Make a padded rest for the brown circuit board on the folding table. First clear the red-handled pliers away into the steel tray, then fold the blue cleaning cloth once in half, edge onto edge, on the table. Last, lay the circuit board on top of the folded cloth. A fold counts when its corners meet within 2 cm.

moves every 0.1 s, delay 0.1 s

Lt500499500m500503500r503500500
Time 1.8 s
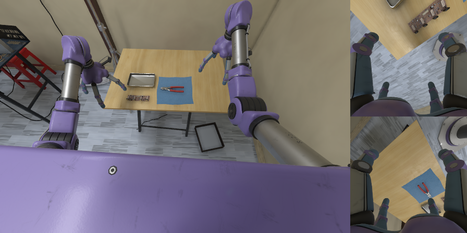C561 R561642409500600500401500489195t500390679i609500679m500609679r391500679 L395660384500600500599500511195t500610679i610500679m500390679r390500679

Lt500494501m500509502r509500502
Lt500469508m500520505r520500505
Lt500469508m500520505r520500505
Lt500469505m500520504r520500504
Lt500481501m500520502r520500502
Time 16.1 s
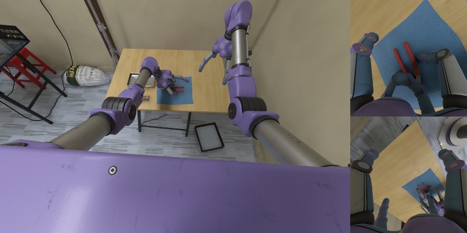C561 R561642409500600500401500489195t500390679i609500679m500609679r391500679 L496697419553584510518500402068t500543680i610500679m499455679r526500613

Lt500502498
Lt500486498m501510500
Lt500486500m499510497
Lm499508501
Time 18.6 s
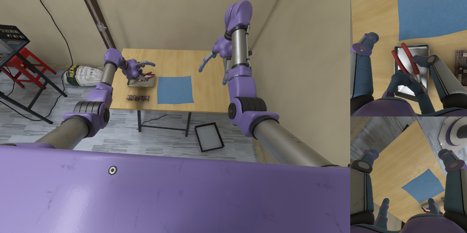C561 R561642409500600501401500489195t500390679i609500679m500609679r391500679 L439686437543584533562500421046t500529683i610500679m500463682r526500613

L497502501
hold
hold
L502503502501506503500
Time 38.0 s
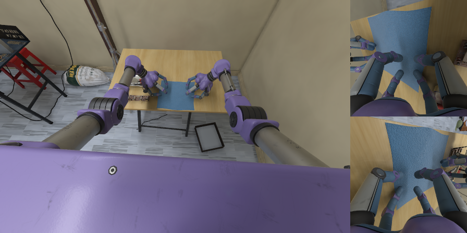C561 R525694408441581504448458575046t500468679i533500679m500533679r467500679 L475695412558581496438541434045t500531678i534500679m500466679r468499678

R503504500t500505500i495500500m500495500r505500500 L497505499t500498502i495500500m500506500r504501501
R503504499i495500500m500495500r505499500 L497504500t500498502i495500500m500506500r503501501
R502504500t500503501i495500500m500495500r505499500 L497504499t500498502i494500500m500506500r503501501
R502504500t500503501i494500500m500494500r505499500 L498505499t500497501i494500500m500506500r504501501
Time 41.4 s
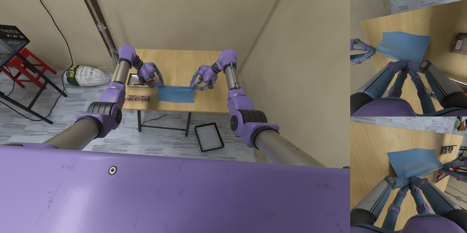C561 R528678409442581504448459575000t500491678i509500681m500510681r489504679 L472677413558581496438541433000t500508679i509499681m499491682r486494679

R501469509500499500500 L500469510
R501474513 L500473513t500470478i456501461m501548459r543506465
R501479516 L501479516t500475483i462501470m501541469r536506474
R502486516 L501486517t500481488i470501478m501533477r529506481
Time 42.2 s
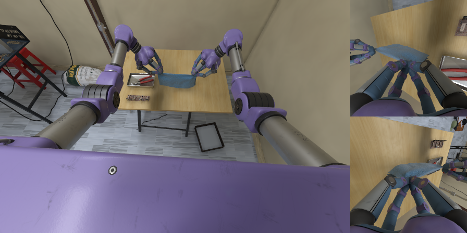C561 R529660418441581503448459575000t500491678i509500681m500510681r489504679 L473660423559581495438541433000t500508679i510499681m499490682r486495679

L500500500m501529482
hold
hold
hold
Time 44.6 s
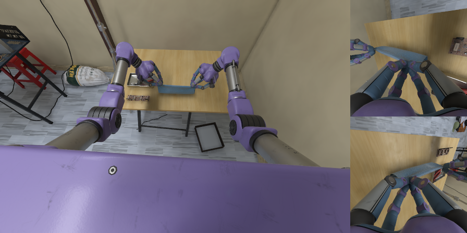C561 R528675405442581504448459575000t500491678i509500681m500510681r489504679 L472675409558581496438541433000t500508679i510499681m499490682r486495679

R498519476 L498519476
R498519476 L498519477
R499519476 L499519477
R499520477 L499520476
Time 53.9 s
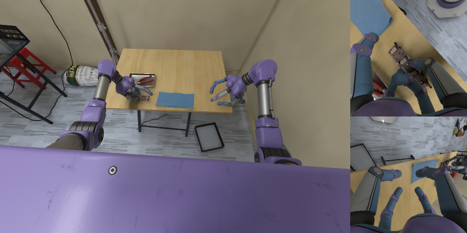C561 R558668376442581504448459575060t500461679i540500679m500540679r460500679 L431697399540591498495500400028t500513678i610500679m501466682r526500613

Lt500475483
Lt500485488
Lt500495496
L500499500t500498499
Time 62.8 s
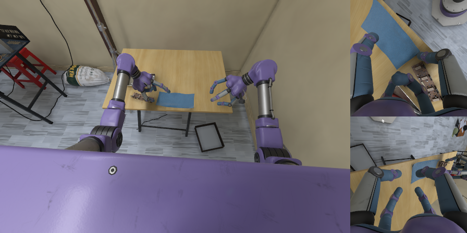C561 R558668376442581504448459575060t500461679i540500679m500540679r460500679 L461685396541591496490500400069t500545679i610500679m500456679r526500613

L472503504499501496500
L472504504500502496500
L472505503500502496500
L473506504499502496500
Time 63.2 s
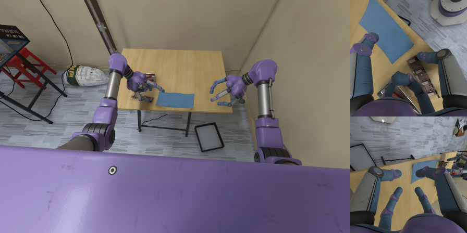C561 R558668376442581504448459575060t500461679i540500679m500540679r460500679 L451686397545589495488500401069t500545679i610500679m500456679r526500613

L479509503499502497500
L486510502500501498500
L493507501
L498502500
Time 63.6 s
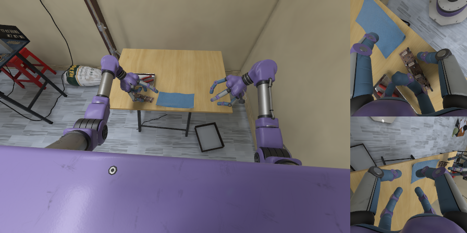C561 R558668376442581504448459575060t500461679i540500679m500540679r460500679 L442690398549587492485500401069t500545679i610500679m500456679r526500613

hold
hold
L496504503500506501500
L493507507501511502500
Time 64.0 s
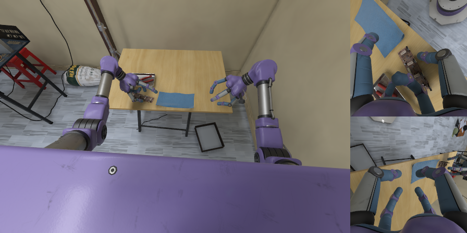C561 R558668376442581504448459575060t500461679i540500679m500540679r460500679 L442690398549587493486500401069t500545679i610500679m500456679r526500613

L494510507501511502500
L496512504500508502500
L497513502500505502500
L498511502
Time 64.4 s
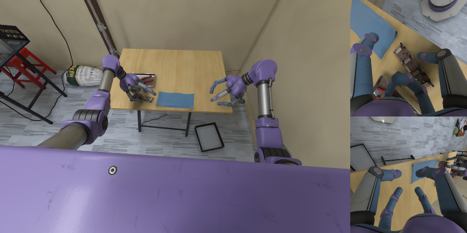C561 R558668376442581504448459575060t500461679i540500679m500540679r460500679 L439694400546588486471500404069t500545679i610500679m500456679r526500613

L499507500
hold
hold
Lm500508502
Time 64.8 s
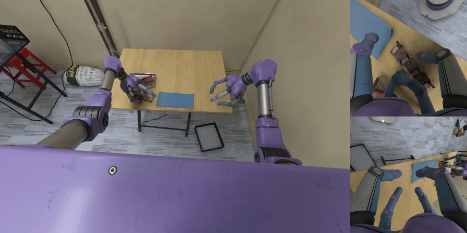C561 R558668376442581504448459575060t500461679i540500679m500540679r460500679 L439697401545588486470500405069t500545679i610500679m500456679r526500613

Lt500498500
Lt500489503m500503501
Lt500488503m499508501
Lt500488502m499508501
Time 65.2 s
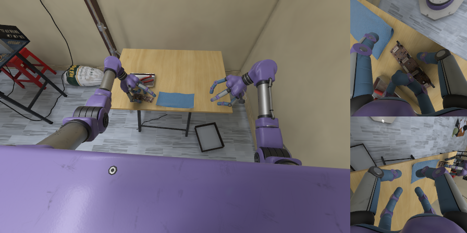C561 R558668376442581504448459575060t500461679i540500679m500540679r460500679 L439697401544588486470500405060t500541680i610500679m501461681r526500613

Lt500487500m499508501
Lt500485499m500508500
L501503500t500485498m500508500
Lt500485497m499508500
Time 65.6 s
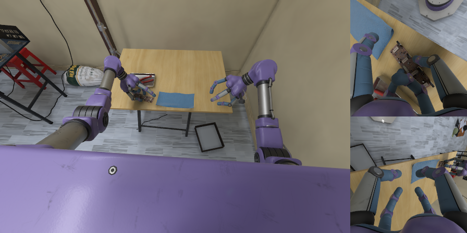C561 R558668376442581504448459575060t500461679i540500679m500540679r460500679 L438697401544588485470499405037t500526682i610500679m500469682r526500613

Lt500485497m498508500
Lt500485496m497508500
Lt500479492
Lt500471484m495511498
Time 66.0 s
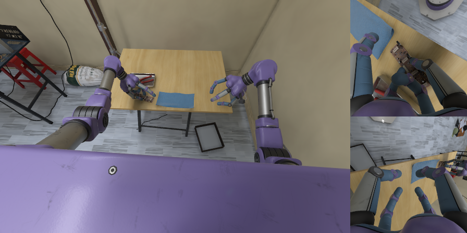C561 R558668376442581504448459575060t500461679i540500679m500540679r460500679 L438696401544588486469500405025t500518684i610500679m501472684r526500613

Lt500466478
Lt500470480
L501505499t500473481m494516495
L501504498t500476481
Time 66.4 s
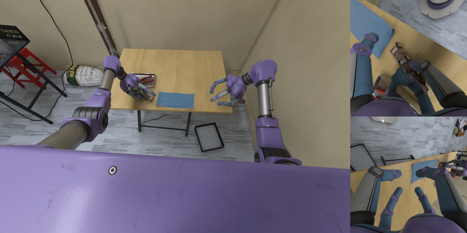C561 R558668376442581504448459575060t500461679i540500679m500540679r460500679 L438696401545588487470501405026t500510680i610500679m503464688r526500613

L501503498t500478482
L501502499t500480483
L501499500t500504502m496509497
L500496500t500514511m497504499
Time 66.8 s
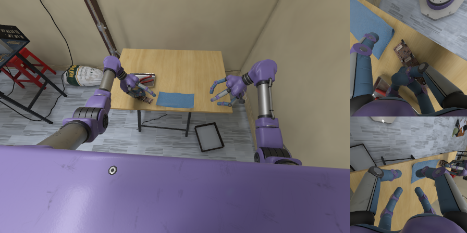C561 R558668376442581504448459575060t500461679i540500679m500540679r460500679 L439696401545588486470501405000t500488663i610500679m499480683r526500613

L500495500t500515512m498503499
hold
Lt500504503
Lm500501500
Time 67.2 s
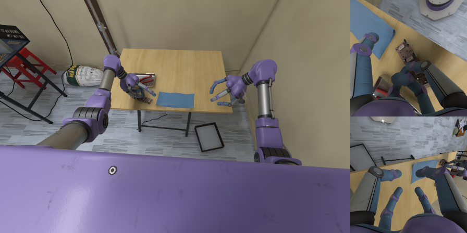C561 R558668376442581504448459575060t500461679i540500679m500540679r460500679 L439695401544589486470500405000t500503675i610500679m496484682r526500613

L500495500
L500488500
L495486500501502500500t500501500
L488488499502505501500
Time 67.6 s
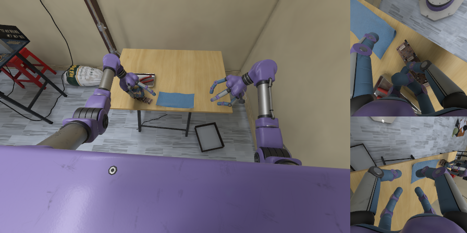C561 R558668376442581504448459575060t500461679i540500679m500540679r460500679 L439693401544589486470500405001t500505676i610500679m496484682r526500613

L484493499502507501500
L484498499502508501500
L489500500502506501500
L495500500
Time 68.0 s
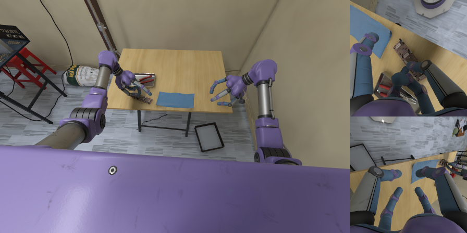C561 R558668376442581504448459575060t500461679i540500679m500540679r460500679 L433689400542590485461503408001t500506676i610500679m496485682r526500613

L499500500
hold
Lt500505502m501494501
Lt500511500m503492501
Lt500511500m504492501
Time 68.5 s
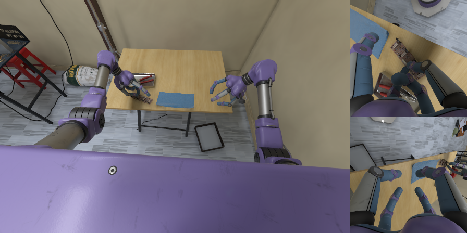C561 R558668376442581504448459575060t500461679i540500679m500540679r460500679 L431689400541590485459503409003t500507676i610500679m496484682r526500613

Lt500511500m503492501
Lt500515501m502492500
Lt500517502m501492500
Lm500492500
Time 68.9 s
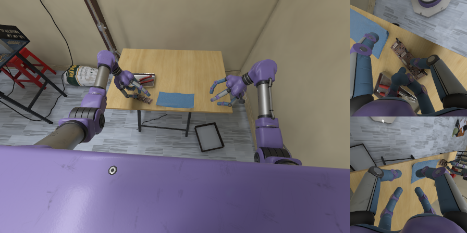C561 R558668376442581504448459575060t500461679i540500679m500540679r460500679 L431689400541590485459503409028t500522677i610500679m500474683r526500613

Lm500492500
Lm500492500
Lm500494499
Lm500498498
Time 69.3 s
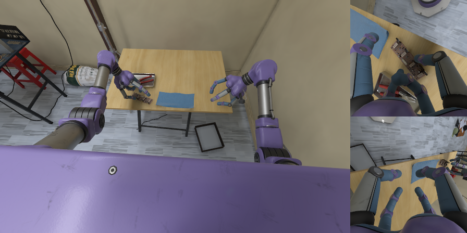C561 R558668376442581504448459575060t500461679i540500679m500540679r460500679 L431689400541590485459503409050t500534678i610500679m500465683r526500613

Lm500501498
Lm500503497
hold
L498504499
L496508497
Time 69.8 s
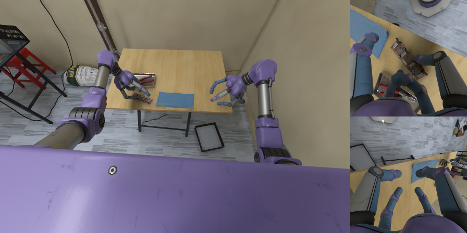C561 R558668376442581504448459575060t500461679i540500679m500540679r460500679 L431690400541590485459503409049t500535678i610500679m500465679r526500613

L496511496
L498512498
L500511500
L501509500
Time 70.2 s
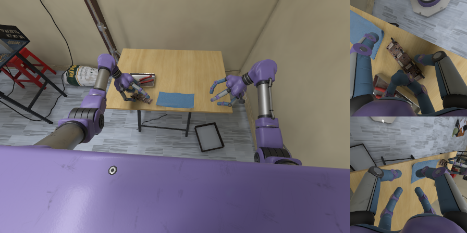C561 R558668376442581504448459575060t500461679i540500679m500540679r460500679 L430694399541590485459503409049t500535678i610500679m500465679r526500613

L501506500500500500500
L500504500
L499502501
hold
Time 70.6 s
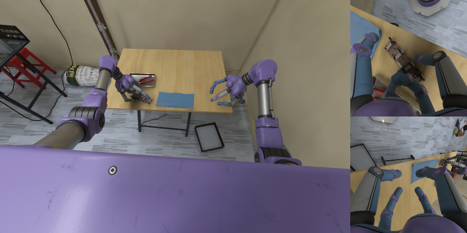C561 R558668376442581504448459575060t500461679i540500679m500540679r460500679 L430697399541590485459503409049t500535678i610500679m500465679r526500613

hold
Lt500495501m500505500
Lt500487501m500508501
Lt500485499m500512497
Lt500482496m500514495
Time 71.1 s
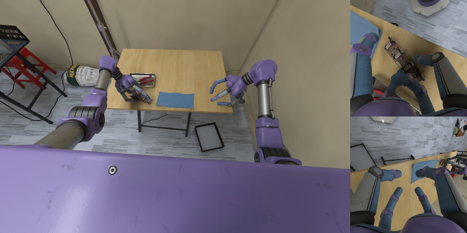C561 R558668376442581504448459575060t500461679i540500679m500540679r460500679 L430697399541590485459503409041t500529680i610500679m500469679r526500613

Lt500480493m500516493
Lt500483495m499516492
Lt500483495
Lt500480492m498517491
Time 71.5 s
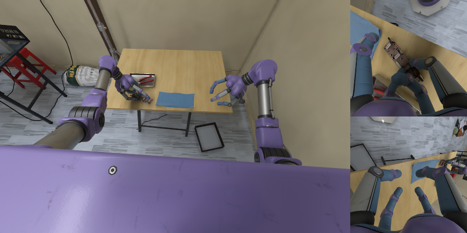C561 R558668376442581504448459575060t500461679i540500679m500540679r460500679 L430697400541590485459504409025t500518680i610500679m501473679r526500613

L501503499t500480490m497515493
Lm496516492
hold
hold
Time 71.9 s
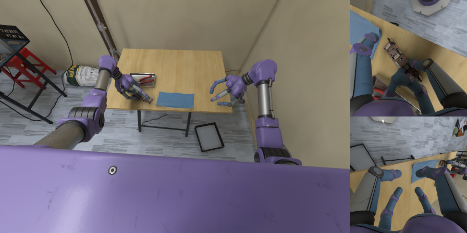C561 R558668376442581504448459575060t500461679i540500679m500540679r460500679 L430696400541590485459504409022t500515681i610500679m503472678r526500613

L501503499t500511500m495501501
Lm493501502
Lt500511499m490501502
Lt500512499m489499502
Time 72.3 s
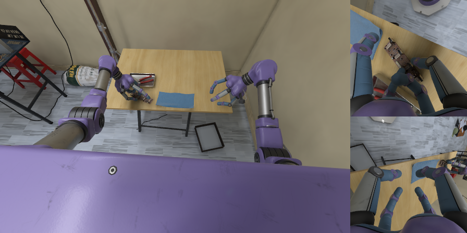C561 R558668376442581504448459575060t500461679i540500679m500540679r460500679 L430696400542590486459504409029t500523680i610500679m502474679r526500613

Lt500507500m488497502
Lt500502501m488494502
Lm488492501
Lm489490501
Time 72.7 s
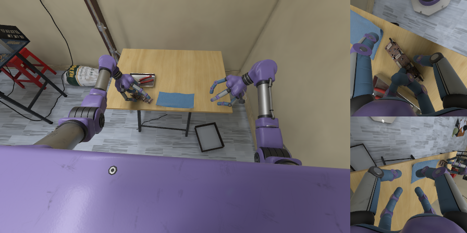C561 R558668376442581504448459575060t500461679i540500679m500540679r460500679 L431696400542590486459505409037t500531680i610500679m499474679r526500613

Lm491490500
Lm500495500
Lm506498501
Lm511503501
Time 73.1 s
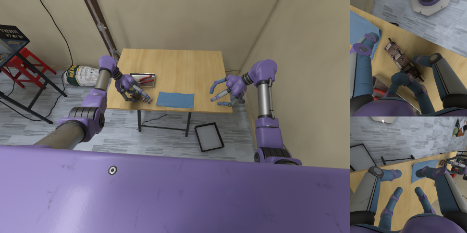C561 R558668376442581504448459575060t500461679i540500679m500540679r460500679 L430697399541590485459504409042t500530680i610500679m494468678r526500613

Lm513508500
L501496500m512508500
L500491500m501506500
L498492498503500497500t500499500m494500500
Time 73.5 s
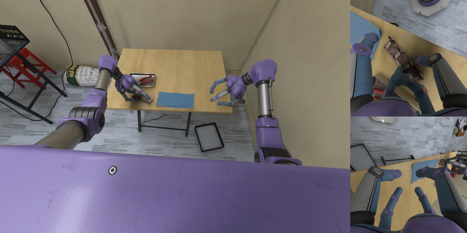C561 R558668376442581504448459575060t500461679i540500679m500540679r460500679 L430696399541590485459503409035t500530680i610500679m509474679r526500613

L497496496506501493500t500499499m492498500
L496501494508501491500t500498499m495497500
L497503494508500491500
L498504496505500494500
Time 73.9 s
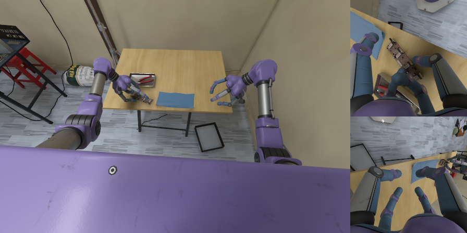C561 R558668376442581504448459575060t500461679i540500679m500540679r460500679 L429694398549587492459515410035t500528680i610500679m501473679r526500613

L499503499
hold
hold
hold
L500500498
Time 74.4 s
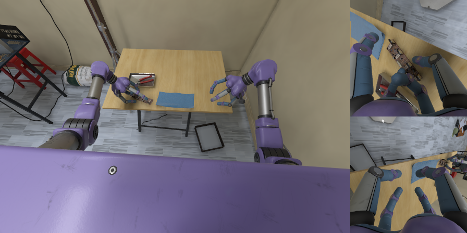C561 R558668376442581504448459575060t500461679i540500679m500540679r460500679 L429695397552585495460519411035t500527679i610500679m501473679r526500613

L501499497
hold
L500500499
hold
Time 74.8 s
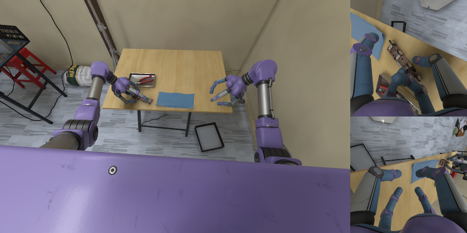C561 R558668376442581504448459575060t500461679i540500679m500540679r460500679 L429695397552585495460519411035t500527679i610500679m501473679r526500613

hold
Lt500489500m499508500
Lt500484498m499511498
Lt500482495m500512496
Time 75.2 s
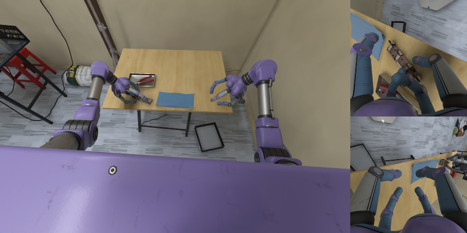C561 R558668376442581504448459575060t500461679i540500679m500540679r460500679 L429695396552585495460519411032t500525680i610500679m500474680r526500613

Lt500479491m500514494
Lt500483491m500514494
Lt500483491m500513495
Lt500480488m500514493
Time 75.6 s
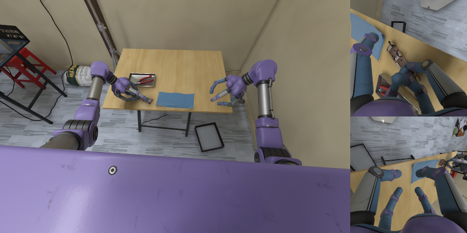C561 R558668376442581504448459575060t500461679i540500679m500540679r460500679 L429695396552585495460519411000t500505674i610500679m500485677r526500613

Lt500479487
Lt500474479
Lt500472474
Lt500475477
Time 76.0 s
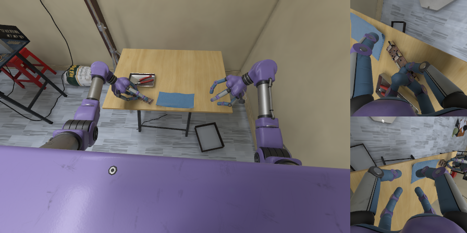C561 R558668376442581504448459575060t500461679i540500679m500540679r460500679 L429695396552585495460519411000t500501675i610500679m500482679r526500613

Lt500479481
Lt500514511m501498499
Lt500522512m501492500
Lt500519510m502492500
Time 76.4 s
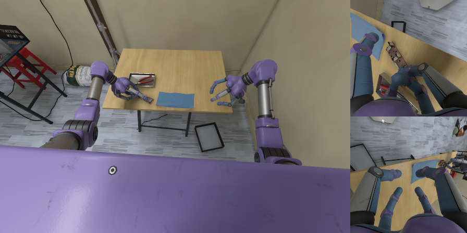C561 R558668376442581504448459575060t500461679i540500679m500540679r460500679 L429695396552585495460520411000t500491668i610500679m500476681r526500613

Lt500515504m501493500
Lt500515503m499500499
Lt500514502m499503498
Lt500506500
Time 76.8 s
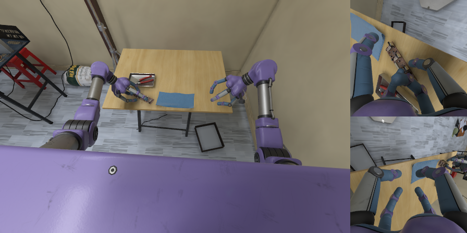C561 R558668376442581504448459575060t500461679i540500679m500540679r460500679 L429695396552585495460519411027t500516679i610500679m501469681r526500613

Lt500502500m499502499
Lt500500499
hold
Lt500499500
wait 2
L502500504500503500500
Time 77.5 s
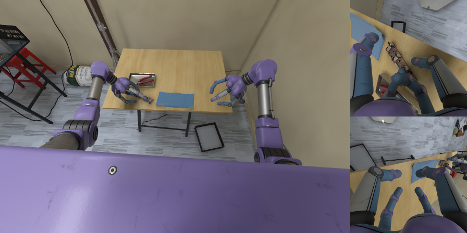C561 R558668376442581504448459575060t500461679i540500679m500540679r460500679 L429695396552585495460519411031t500522679i610500679m500472679r526500613

L504500508500506500500
L505499511500507500500
L504500510500507500500
L503500506
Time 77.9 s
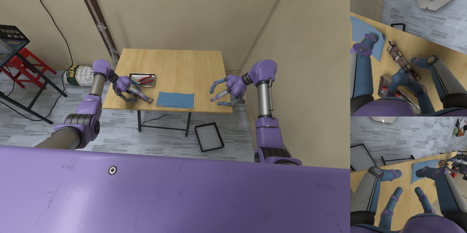C561 R558668376442581504448459575060t500461679i540500679m500540679r460500679 L431695399552585491454519414030t500522679i610500679m500472679r526500613

hold
L500500500500500501500
hold
L500500500
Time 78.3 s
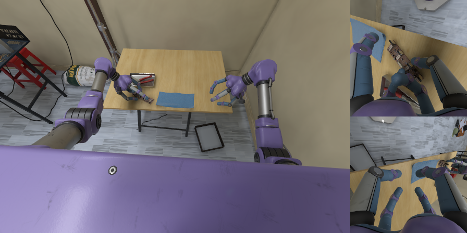C561 R558668376442581504448459575060t500461679i540500679m500540679r460500679 L431695400552585489450519415030t500522679i610500679m500472679r526500613

Lt500489499m500508500
Lt500487499
Lt500488498m500508500
Lt500492498m500508499
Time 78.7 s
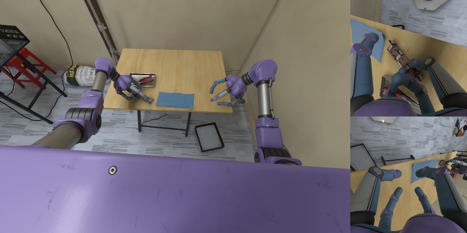C561 R558668376442581504448459575060t500461679i540500679m500540679r460500679 L431695400551585489450519415017t500514679i610500679m500477680r526500613

Lt500497499m500509498
Lt500498499m500509499
Lm500508499
Lt500498499m499509498
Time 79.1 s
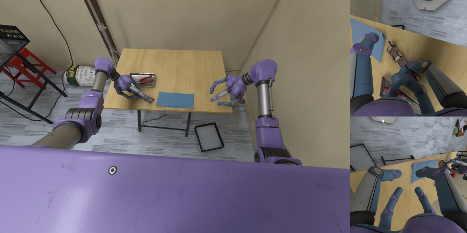C561 R558668376442581504448459575060t500461679i540500679m500540679r460500679 L431695400551585489450519415002t500508678i610500679m500485679r526500613

Lm499511496
Lt500496498
Lt500495496
Lt500493495
hold
Lt500495498m499508495
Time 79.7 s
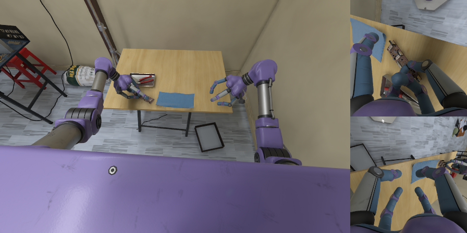C561 R558668376442581504448459575060t500461679i540500679m500540679r460500679 L431695400551585489450519415000t500509678i610500679m501489679r526500613

Lt500492497m499509494
Lt500489495
Lt500487493
Lt500486491
Lt500486491
Lt500487490
hold
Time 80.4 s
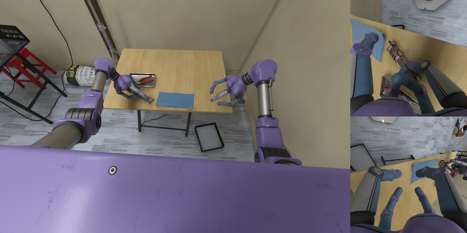C561 R558668376442581504448459575060t500461679i540500679m500540679r460500679 L431695400551585489450519415000t500506677i610500679m501487680r526500613

hold
hold
L500499500
L500497500
L500496500
